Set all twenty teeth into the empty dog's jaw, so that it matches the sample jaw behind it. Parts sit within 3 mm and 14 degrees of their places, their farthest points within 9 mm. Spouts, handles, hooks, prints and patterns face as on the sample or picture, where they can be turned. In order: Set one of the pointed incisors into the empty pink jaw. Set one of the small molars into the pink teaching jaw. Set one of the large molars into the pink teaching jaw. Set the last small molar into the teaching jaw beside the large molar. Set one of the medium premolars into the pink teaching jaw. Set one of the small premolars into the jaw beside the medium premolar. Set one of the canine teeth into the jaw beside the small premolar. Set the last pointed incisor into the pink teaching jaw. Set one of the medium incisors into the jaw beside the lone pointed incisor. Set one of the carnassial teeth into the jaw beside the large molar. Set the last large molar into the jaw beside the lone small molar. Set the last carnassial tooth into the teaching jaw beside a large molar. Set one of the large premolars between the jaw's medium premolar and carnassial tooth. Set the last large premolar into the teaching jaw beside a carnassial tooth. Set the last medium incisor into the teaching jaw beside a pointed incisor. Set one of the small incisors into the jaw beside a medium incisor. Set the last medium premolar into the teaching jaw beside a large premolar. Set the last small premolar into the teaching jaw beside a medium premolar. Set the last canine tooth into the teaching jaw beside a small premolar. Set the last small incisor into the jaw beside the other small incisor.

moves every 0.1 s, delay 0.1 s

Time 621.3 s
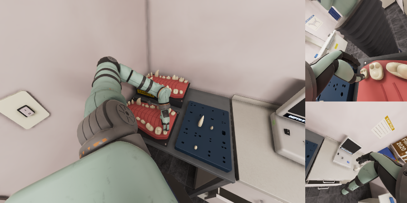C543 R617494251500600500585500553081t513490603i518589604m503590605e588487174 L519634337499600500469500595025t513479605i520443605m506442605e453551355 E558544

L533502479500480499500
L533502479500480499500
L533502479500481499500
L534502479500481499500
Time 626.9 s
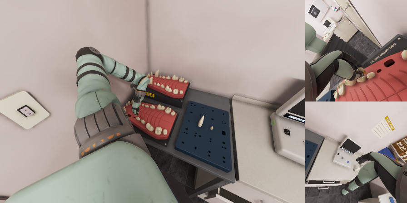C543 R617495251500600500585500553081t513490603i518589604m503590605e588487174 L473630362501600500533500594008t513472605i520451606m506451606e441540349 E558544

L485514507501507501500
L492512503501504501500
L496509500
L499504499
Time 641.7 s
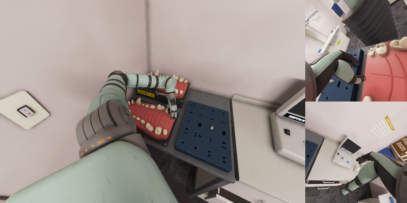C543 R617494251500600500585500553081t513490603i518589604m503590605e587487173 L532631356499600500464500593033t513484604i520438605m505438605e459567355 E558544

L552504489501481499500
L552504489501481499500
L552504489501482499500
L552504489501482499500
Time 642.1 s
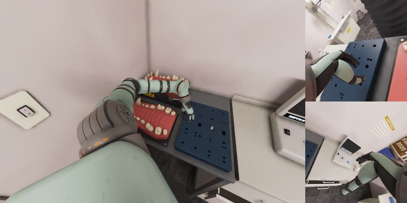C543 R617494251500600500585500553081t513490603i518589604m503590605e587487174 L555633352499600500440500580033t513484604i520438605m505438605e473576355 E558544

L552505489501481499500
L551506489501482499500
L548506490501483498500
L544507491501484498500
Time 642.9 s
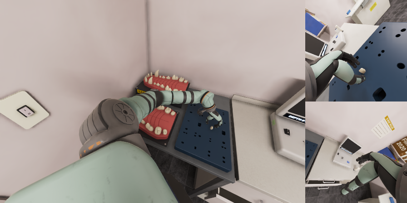C543 R617494251500600500585500553081t513490603i518589604m503590605e587487174 L593640346500600499410500545033t513484604i520438605m505438605e501586346 E558544

L504514498
L500510499
L499505500
hold
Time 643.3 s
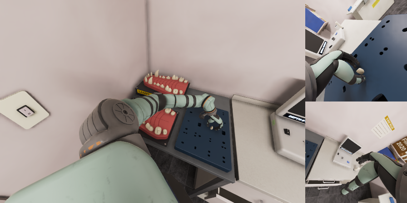C543 R617494251500600500585500553081t513490603i518589604m503590605e587487173 L595646345499600500409499542033t513484604i520438605m505438605e505588343 E558544

hold
hold
L499500499t500495500i500505500m500504500
L499501499
Li500505500m500504500
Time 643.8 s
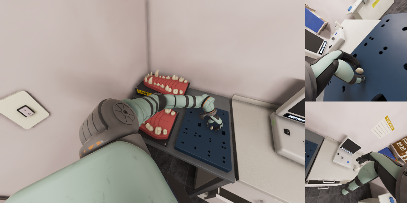C543 R617494251500600500585500553081t513490603i518589604m503590605e587487173 L595647345500600500409499542029t513482604i520440605m505440605e505589343 E558544

L499499499t500496500i500505500m500504500
Lt500496500i500505500m500504500
Li500505500m500504500
Lt500496500i500506500m500504500
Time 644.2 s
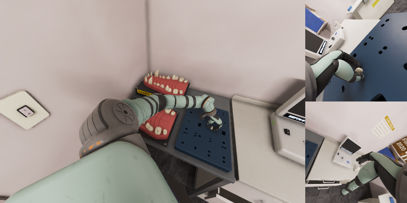C543 R617494251500600500585500553081t513490603i518589604m503590605e587487173 L595647345500600500409500542019t513477604i520446605m505445605e506589342 E558544

Lt500496500i500505500m500504500
Li500506500m500504500
Lt499496500i500506500m500505500
Lt499501500i500506500m500505500
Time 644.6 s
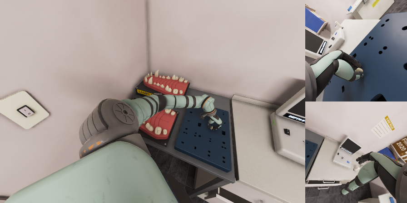C543 R617494251500600500585500553081t513490603i518589604m503590605e587487173 L595647345500600500409500542011t513474604i520452606m505449605e506589342 E558544

Lt500499500i499502499m500501500
Lt501494498i499503498m500501499
L499498500t501489497i499504498m500502498
L499493500t501490497
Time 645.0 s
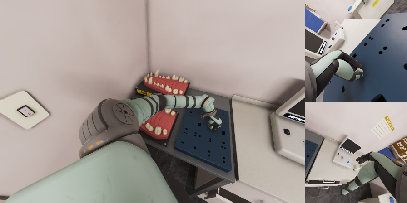C543 R617494251500600500585500553081t513490603i518589604m503590605e587487174 L595647345500600500409499542009t513474605i520454606m506451605e505589343 E558544

L499486499m500504499
L497479499500501500500i498505498m499504498
L493475501500503500500
L483479504500509500500
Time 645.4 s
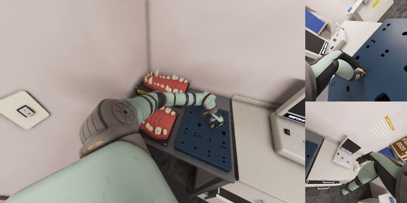C543 R617494251500600500585500553081t513490603i518589604m503590605e587487173 L595641346500600500410500543007t513472604i520454606m505450605e504587344 E558544

L473485507500515500500
L468490509499518500500
L467493510499519500500
L467495510500519500500
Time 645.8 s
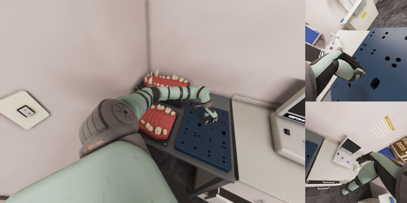C543 R617494251500600500585500553081t513490603i518589604m503590605e587487173 L583635349500600500422500562007t513472604i520454606m505451605e497582349 E558544

L467496509500519500500
L467496508500520501500
L467497508500520501500
L467498509499519501500
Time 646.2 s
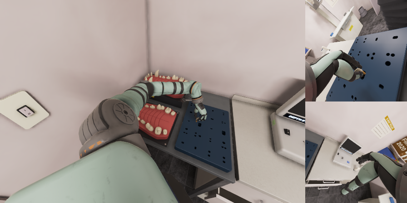C543 R617494251500600500585500553081t513490603i518589604m503590605e587487173 L569634353500600501443500582007t513472604i520454606m505451605e490578353 E558544

L467498509499519501500
L467498509500519500500
L466498509500519500500
L466498509500519501500
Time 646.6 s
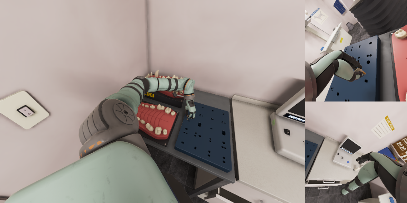C543 R617494251500600500585500553081t513490603i518589604m503590605e587487173 L555633357501600500469500595007t513472604i520454606m505451605e485574355 E558544

L467498509500519501500
L468498509500519501500
L468498508500519501500
L467498508501519500500
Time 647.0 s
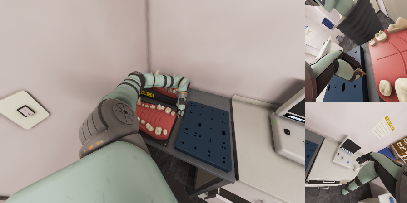C543 R617494251500600500585500553081t513490603i518589604m503590605e587487173 L540633362500600500497500600007t513472604i520454606m505451605e480568357 E558544

L467498509501519500500
L468497509500519501500
L468497508500519501500
L468498508500519501500
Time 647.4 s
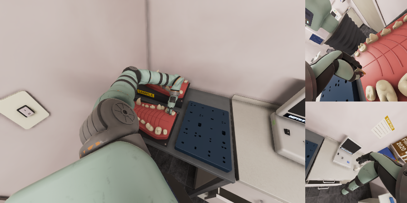C543 R617494251500600500585500553081t513490603i518589604m503590605e587487173 L526632366501600500526500597007t513472604i520454606m505451605e475563358 E558544

L468497508500518501500
L468497509500518500500
L468498508500519500500
L468498508501519501500
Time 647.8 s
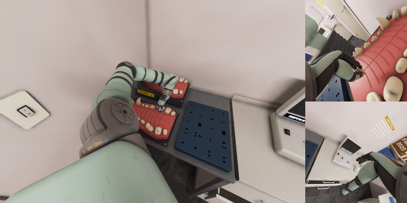C543 R617494251500600500585500553081t513490603i518589604m503590605e587487173 L512632370501600500552500585007t513472604i520454606m505451605e470557359 E558544

L468497509501519501500
L468497509500519501500
L468497508500518500500
L468497508500518500500
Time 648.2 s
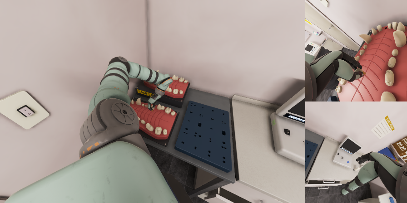C543 R617494251500600500585500553081t513490603i518589604m503590605e587487173 L497632375500600500574500567007t513472604i520454606m505451605e464552358 E558544

L468497508500519501500
L468497508501519501500
L468497508501518500500
L468498509500518500500
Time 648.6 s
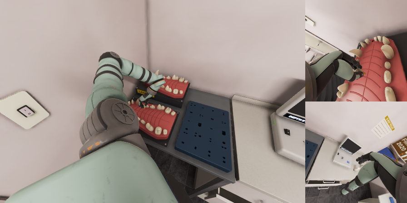C543 R617494251500600500585500553081t513490603i518589604m503590605e588487173 L483631379500600500590500543007t513472604i520454606m505451605e456546356 E558544

L468498509500518500500
L467498508500519500500
L468498508500519500500
L468498508501518501500
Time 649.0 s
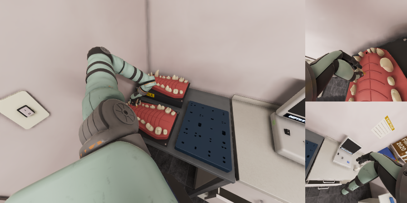C543 R617494251500600500585500553081t513490603i518589604m503590605e588487173 L469631383500600499599500515007t513472604i520454606m505451605e449541353 E558544

L468499508501518501500
L469501508500518500500
L470503508500518500500
L473504507501515500500
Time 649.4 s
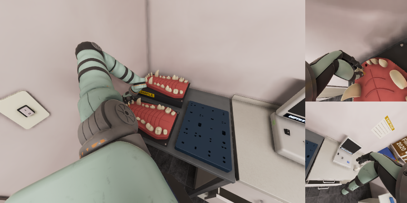C543 R617494251500600500585500553081t513490603i518589604m503590605e588487174 L455632387500600500599500487007t513472604i520454606m505451605e443535349 E558544

L479505505501511500500
L488507502500507500500
L494507500500503500500
L498504499
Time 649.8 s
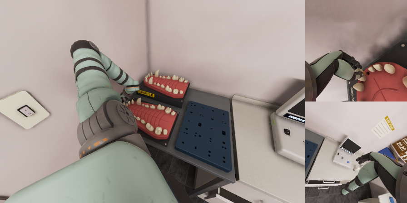C543 R617494251500600500585500553081t513490603i518589604m503590605e588487174 L447636389500600499596500472007t513472604i520454606m505451605e441534347 E558544

hold
hold
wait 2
L500500500500499500500t501490498i499506498m500504499
L500502502500497500500t501484495i498509496m500507497
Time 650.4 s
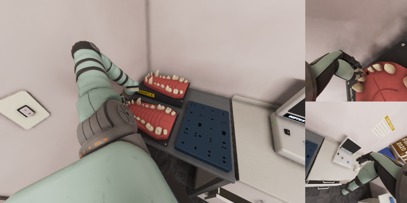C543 R617494251500600500585500553081t513490603i518589604m503590605e588487174 L447637389500600500596500472007t513472604i520454606m505451605e441534348 E558544

L500505501501497500500t502482494i498510496m500508497
L500507500501497500500t502482493i497511496m500509496
L500509499
L500511499
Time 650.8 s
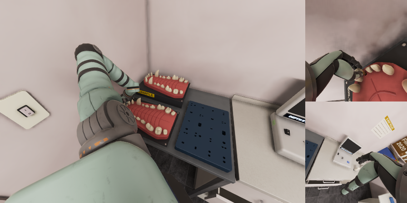C543 R617494251500600500585500553081t513490603i518589604m503590605e588487174 L447639390500600500597500476006t512471604i520455605m505451605e442537349 E558544

L500511498
L499510498
L499508498
L499506499
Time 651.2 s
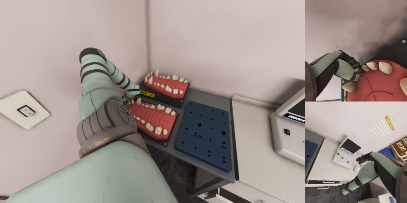C543 R617494251500600500585500553081t513490603i518589604m503590605e588487174 L447645390500600500597500477006t512471604i520455606m505451605e443541351 E558544

hold
L500503498
hold
hold
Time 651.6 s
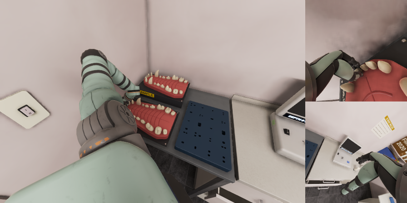C543 R617495251500600500585500553081t513490603i518589604m503590605e587487174 L447645391500600501597501477006t512471604i520455606m505451605e443542351 E558544

L500502499t502491497i499505498m500504498
L500501499t500499500i500499500m500501500
L500500499t500501500m500499500
L500499499t500501500i500498500m500498500
Lt500502500i500498500m500498500
L500497498t500502500i500497500m500497500
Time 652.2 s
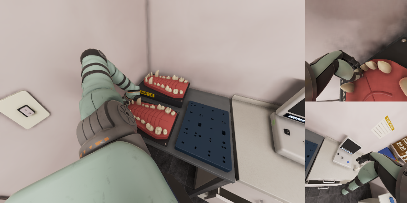C543 R617494251500600500585500553081t513490603i518589604m503590605e588487174 L447645390500600500597500477009t512474604i520454606m505450605e443542351 E558544

L500492498t501509500i500488500m500491500
L499485498t501513500i500479499m500486500
L499478498t501515500i500480499m500485500
L500472498t500509500i500487500
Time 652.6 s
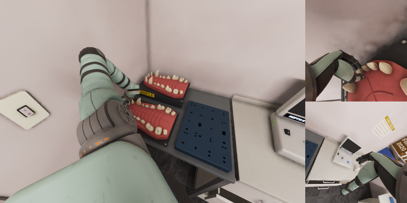C543 R617494251500600500585500553081t513490603i518589604m503590605e588487173 L447642390500600500597500477025t512480604i520444606m505442605e443539350 E558544

L503466497i500496500
L507461496
L514460493
L521462490
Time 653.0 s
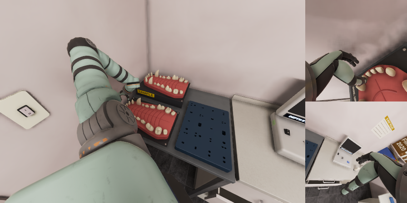C543 R617494251500600500585500553081t513490603i518589604m503590605e588487174 L449628389500600501597500477045t513489604i520431605m505432605e439530346 E558544

L523468489
L523475490
L518483492
L511490494
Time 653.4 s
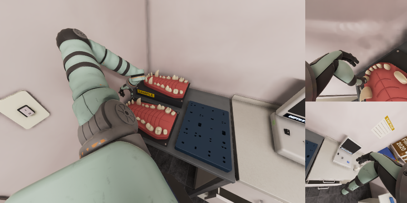C543 R617494251500600500585500553081t513490603i518589604m503590605e588487174 L458615386500600501597500477045t512490604i520432605m505432605e438525342 E558544

hold
L501498498
hold
hold
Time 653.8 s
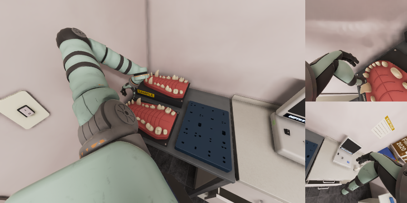C543 R617494251500600500585500553081t513490603i518589604m503590605e588487174 L461613384500600500597500477045t512490604i520432605m505432605e438524342 E558544

hold
hold
hold
L500498498
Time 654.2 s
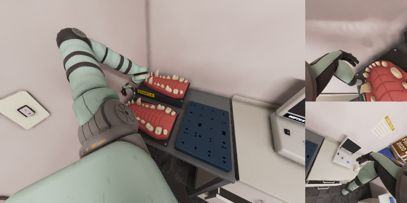C543 R617494251500600500585500553081t513490603i518589604m503590605e588487174 L461613384500600500597500477045t512490604i520432605m505432605e438524342 E558544

hold
hold
hold
hold
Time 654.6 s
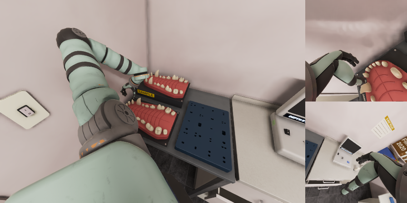C543 R617494251500600500585500553081t513490603i518589604m503590605e588487174 L461613384500600500597500477045t512490604i520432605m505432605e438524342 E558544

done
